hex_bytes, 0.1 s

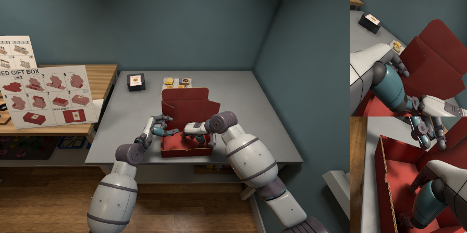R 87 724 468, 0 100 1, -85 0 53, 38, tips 21 18 153, 21 99 154, 9 55 93. L -15 612 498, 89 30 34, 36 0 -93, 36, tips 21 -18 153, 22 -94 154, 9 -54 93. Base. Head 0 48. Camera 747, 0 74 67, 100 0 0

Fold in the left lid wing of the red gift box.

800800800800800800AB08008008008008008008008008008037D481F800800800AF98008008008027F080C800800800800800800800800
